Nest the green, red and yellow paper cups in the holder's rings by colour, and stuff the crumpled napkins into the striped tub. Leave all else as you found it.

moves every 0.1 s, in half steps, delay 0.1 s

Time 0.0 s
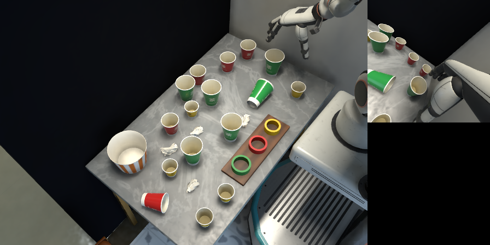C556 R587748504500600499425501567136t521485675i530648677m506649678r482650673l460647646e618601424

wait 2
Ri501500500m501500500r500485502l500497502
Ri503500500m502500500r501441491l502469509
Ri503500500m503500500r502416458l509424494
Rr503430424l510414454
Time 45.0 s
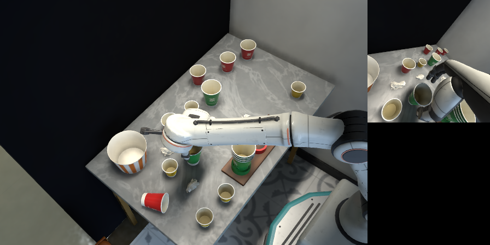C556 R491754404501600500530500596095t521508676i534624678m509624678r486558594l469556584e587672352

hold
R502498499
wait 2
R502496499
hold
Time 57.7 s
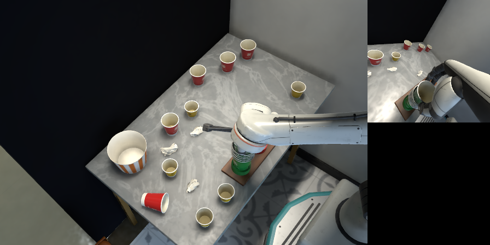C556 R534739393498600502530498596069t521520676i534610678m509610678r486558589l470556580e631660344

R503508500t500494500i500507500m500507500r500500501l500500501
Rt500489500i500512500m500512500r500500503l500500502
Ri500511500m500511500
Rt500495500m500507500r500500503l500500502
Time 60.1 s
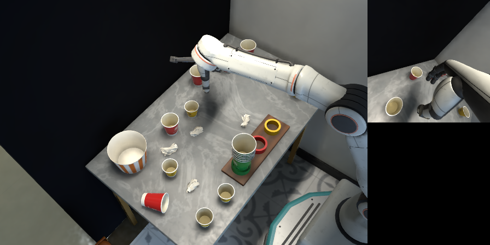C556 R506748472500600499516501599083t521514677i534619678m509619678r486557594l469555585e587679378

R468538596504496502500
R470546589504496502500
R475548567501496502500
R483540542
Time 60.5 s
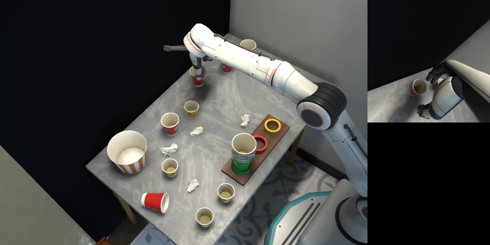C556 R500756492501600499513501599083t521515677i534619678m509619678r486557594l469555585e577695391

R492522522503498503500
hold
hold
hold
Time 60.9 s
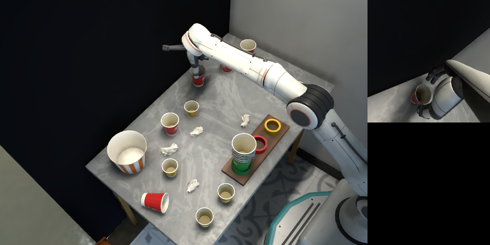C556 R498761496500600499512501599083t521514677i534619678m509619678r486557594l469555585e576698393

hold
hold
R500498497
hold
hold
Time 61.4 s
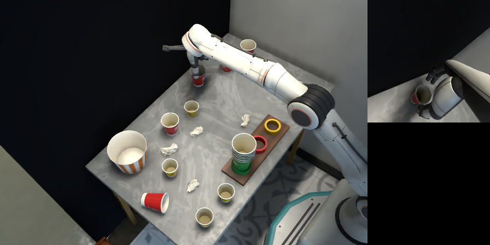C556 R498761496500600500512500599083t521514677i534619678m509619678r486557594l469555585e576697393

R502500499
R502512499
R503526500t500502500i500497500m500497500
R503534500t500507500i500492500m500492500
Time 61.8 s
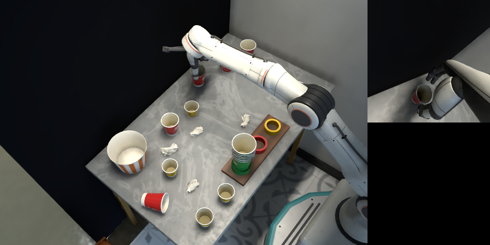C556 R498764496500600500512500599082t521515677i534618678m509618678r486557594l469555585e576697393

R503532500t500511500i500488500m500488500
R502518499t500511500i500488500m500488500
Rt500510500i500494500m500490500
Rt500503500i500494500m500495500
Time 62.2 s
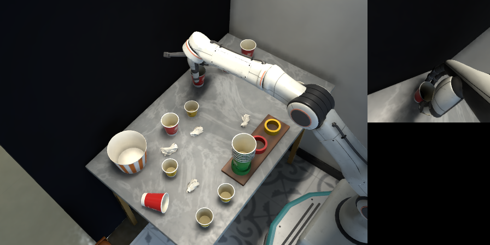C556 R498769496500600500512500599059t521525677i534605678m509605678r486557594l469555585e576697393

Rt500500499i500499499m500500499r500500499l501500499
R503496497r500500497l501500498
R511482485500498500500i500501500r500500496l501501497
R523466468500496500500t500503500i500498500m500498500l500501497
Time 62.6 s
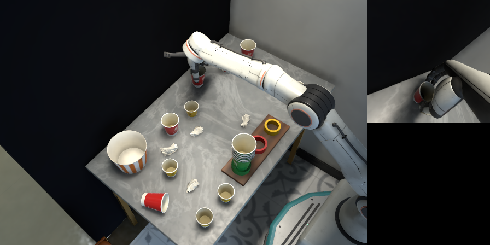C556 R499767495500600499511501599059t522525676i534605678m509605677r486557591l470556583e577695392

R537458444503494500500i500497500r500500498
R548464427500492500500
R555472416500492500500r500501499
R557482415499494498500
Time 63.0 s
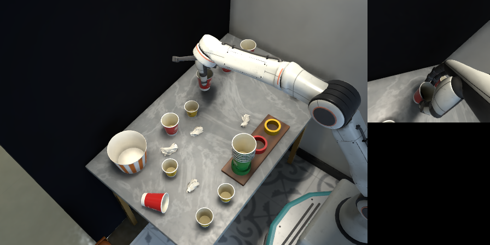C556 R508760481499600501506499600057t521525677i534604678m509604678r486558589l470556581e589678379

R557488412499494498500l500500499
R558490413499492498500
R558490413496492498500
R558490413496492498500
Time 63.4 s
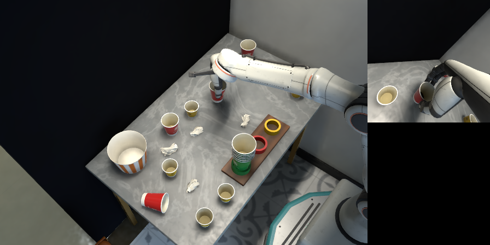C556 R520758462499600501500499600057t521525677i534603678m509604678r486558589l469556580e604667365

R557490415499492498500
R557488415499494498500
R555488413496494498500
R557490412496492498500
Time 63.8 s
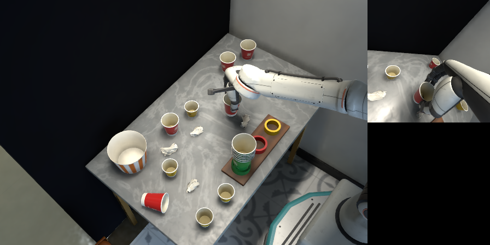C556 R532756443499600502495498600057t521525677i534603678m509604678r486558589l469556580e620661351

R557490415497492497500
R557490412497492497500
R555492413496492498500
R554498417496494498500
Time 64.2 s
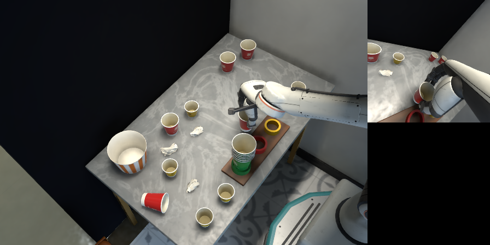C556 R544754424499600502489498599057t521525677i534603678m509604678r486558589l469556580e639661339

R543508433496494498500
R530516455496494498500
R515512480
R503504495
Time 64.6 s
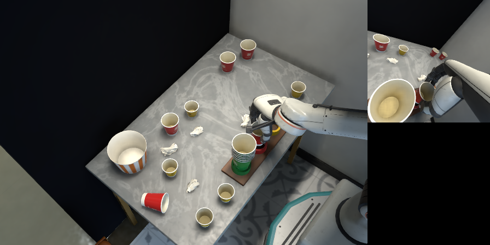C556 R551756414499600501485499599057t521525677i534603678m509604678r486558589l469556580e649663334

hold
hold
R501498502500500500500
hold
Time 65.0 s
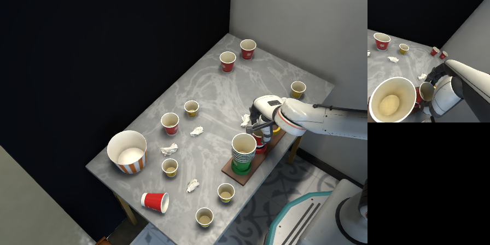C556 R551756414500600500485500599057t521526677i534603678m509604678r486558589l469556580e649663334

R502502499503500503500
R501506494508500509500
R501512494510500512500
R502522496508500509500
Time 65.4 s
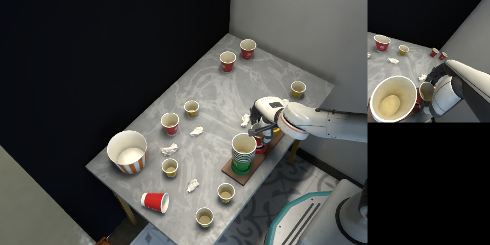C556 R551758413494600505485494599057t521526677i534603678m509604678r486558589l469556580e652664333

R502530499504500505500
R500534500
R500526500t500502500i500499500m500498500l501500500
R501514502i500499500
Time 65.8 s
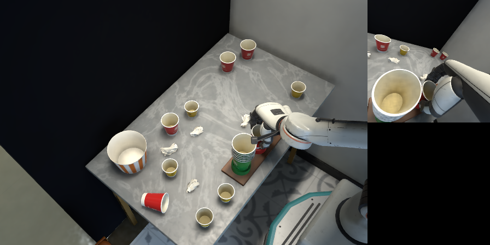C556 R551764413492600506485493599054t522527677i534602678m509603678r486558589l469556580e651664334

Rt500502500i500499500
Ri500498500m500498500
hold
Rt500502500
Ri500499500m500498500
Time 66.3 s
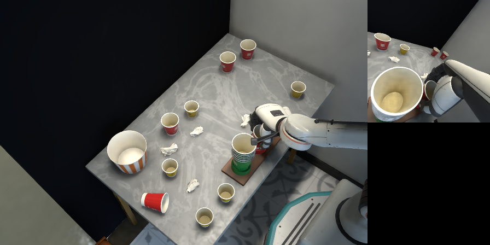C556 R551765413492599506485492599051t522528677i534600678m509602678r486558589l470556580e651664334

Rt500503500
R501500502i500499500
Rm500497499
hold
hold
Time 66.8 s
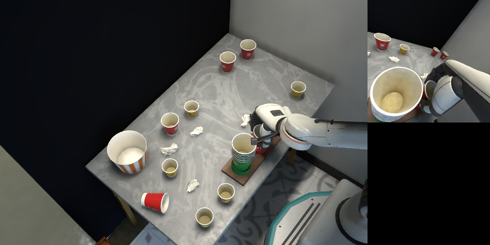C556 R551765413492599506485492599050t522529677i534599678m509601678r486558589l470556580e651664334

R500490500
R500482500
R500484500
hold
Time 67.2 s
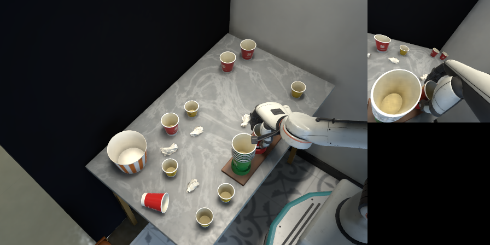C556 R551762413492599507485492599050t522529677i534599678m509601678r486558589l470556580e652664333

hold
hold
R493500501493500498500
R486504499488500495500
R487514500489500493500
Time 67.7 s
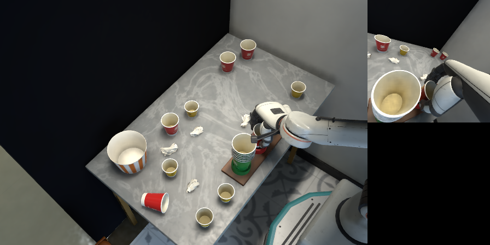C556 R550763413493600503485496599050t522529677i534599678m509601678r486558589l470556580e649663334

R493524501493500495500
R497530500
R500530500t499503499i500499500m500498500
R502518499t500502499
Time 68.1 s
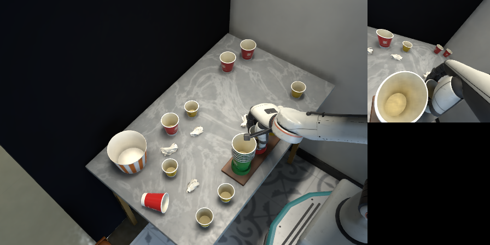C556 R549768413497600499485501599048t522530677i534599678m509600677r486558589l470556580e644662337

Rt500502500i500499500m500499500
R500500500i500499500
hold
R501498502
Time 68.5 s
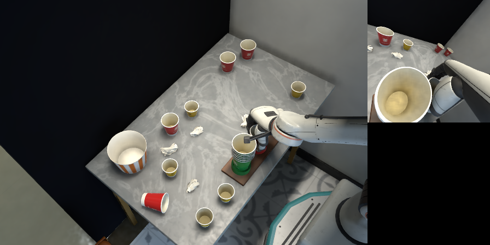C556 R548770413496600499485500599046t521531677i534598678m509599678r486558589l470556580e644662337

R503492500500496500500i500499500m500499500l500500501
R503488500503490497500r499499501
R504490502506480495500r499499502l500499502
R504494502508474494500
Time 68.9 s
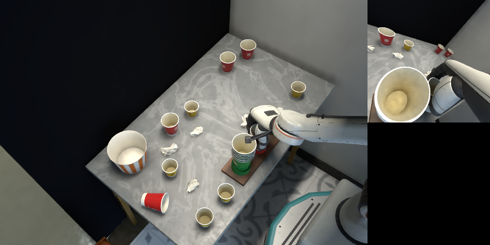C556 R549768413498600500480499598046t521531677i534597678m509599678r486558590l470556581e646662336

R506496501509472495500
R506498501511470494500t500500499r500500501l501500501
R506498501509470492500
R504498502508472494500
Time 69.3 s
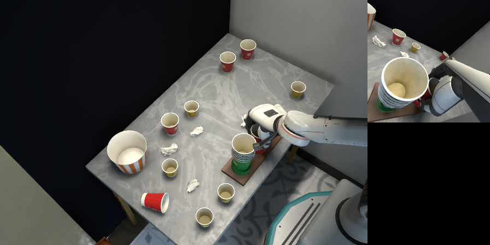C556 R550768413502600507458494591046t521531676i534597678m509599678r486557591l470555583e649663333

R504498502506478495500t500501500r500500501
R504498502506484498500
R503498500503492500500
hold
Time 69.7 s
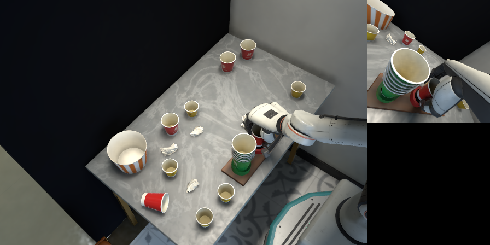C556 R551767414504599512445492583046t521531676i534597678m509599678r486557592l470556583e651664331

R500500500
hold
hold
R500510500
R500520500
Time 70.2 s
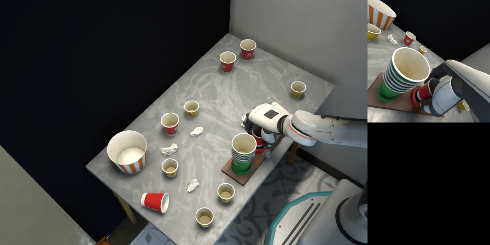C556 R551768414504599512445492583046t521531676i534597678m509599678r486557592l470556583e651664331

R502526499
R502524499
R500514500
hold
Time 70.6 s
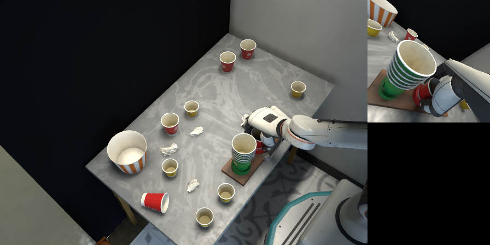C556 R551773414504599512445492583046t521531676i534597678m509599678r486557592l470556583e649663333

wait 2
Rt500501500
Rt500499500i500501500m500501500
Rt500498500i500502500m500502500
Rt500497500i500503500m500503500
Rt500497500i500503500m500503500
Rt500494500i500507500m500507500
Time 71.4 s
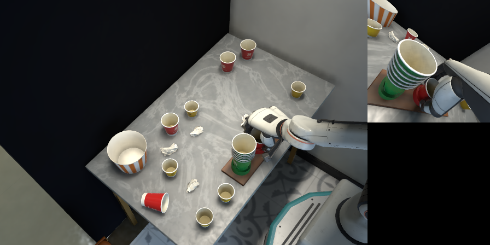C556 R551773414504599512445492583052t521528676i534600678m509602678r486557592l470556583e649663333

Rt500490500i500513500m500512500r500500501l500500501
Rt500485500i500517500m500516500
Rt500489500i500513500m500513500r500500501l500500501
Rt500494500m500507500r500500501
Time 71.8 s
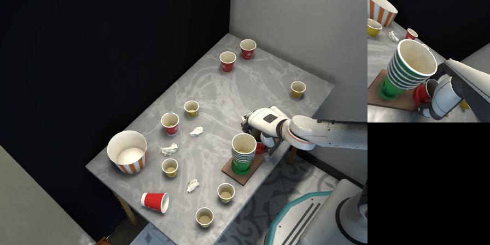C556 R551773414504599512445492583084t521513676i534618678m509619678r486557593l469555584e649663333

Ri500503500
hold
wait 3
R501470502500504500500
R501440502498508501500t500502500i500499500
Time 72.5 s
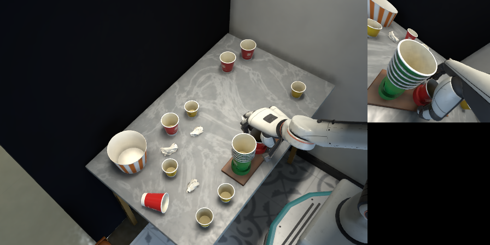C556 R551772414504599512445492583086t521512676i534620678m509620678r486557594l469555584e650663332

R499410506497512503500m500499500
R497398515496516501500
R492406543496520501500
R486428574496522501500
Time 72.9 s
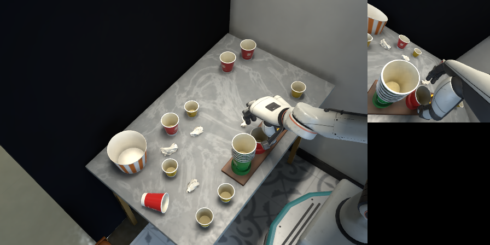C556 R550751418503599509456493590084t521514676i534619678m509619678r486557594l469555584e652664330

R479464597496522501500
R478494609498520501500
R478510612500518500500
R477512614501518502500
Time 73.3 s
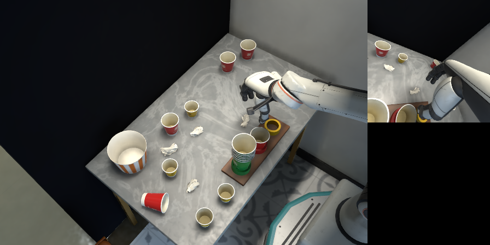C556 R546747437504600505469496595084t521514676i534619678m509619678r486557594l469555584e634660341

R478514612503516503500
R479514613501516504500
R477514614501518504500
R479514613501518502500
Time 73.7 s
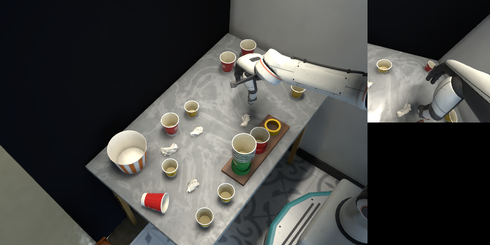C556 R541750461503600503481498598084t521514676i534619678m509619678r486557594l469555584e618662357

R479512610501516502500
R478512612503516503500
R478514612503518503500
R478514612503518503500
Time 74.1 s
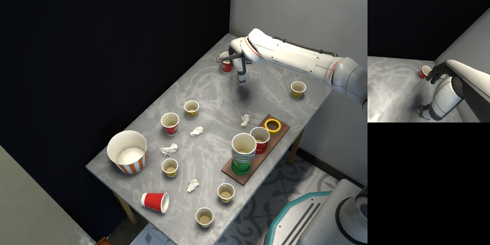C556 R536753484502600501493499600084t521514676i534619678m509619678r486557594l469555584e605669375

R478516612503516503500
R478518606503514503500
R484524588501514502500
R488526561501512502500
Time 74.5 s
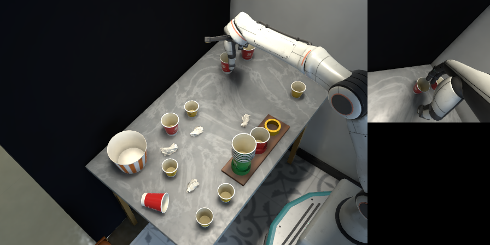C556 R531758507501600499505501600084t521514676i534619678m509619678r486557594l469555584e594684393

R494516531
R500504510504502502500
hold
hold
